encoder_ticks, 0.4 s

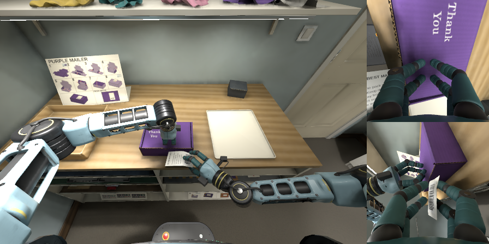R joints 56 56 -113 131 -53 -42 -73, 381 -25 104, 68 69 -26, -20 -17 -97, 14, tips 18 -6 131, 19 24 131, -19 12 131, -19 -9 131. L joints 73 29 -87 102 -119 84 73, 485 59 95, 25 0 -97, 97 -1 25, 8, tips 19 11 131, 19 -12 131, -19 -12 131, -19 12 131. Torso joints 752. Base. Head 0 49. Camera 131 -1 610, 66 0 -75, 0 -100 0
2685,2688,759,3536,1444,1567,1218,14,18,-6,131,19,24,131,-19,12,131,-19,-9,131,2880,2373,1058,3204,691,3001,2882,8,19,11,131,19,-12,131,-19,-12,131,-19,12,131,752,0,0,2048,2048,2602

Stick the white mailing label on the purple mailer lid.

2686,2689,759,3537,1446,1568,1218,12,18,-5,131,19,24,131,-19,7,131,-19,-4,131,2875,2372,1054,3203,688,2997,2882,19,19,12,131,19,-24,134,-19,-25,134,-19,12,131,752,0,0,2048,2047,2600
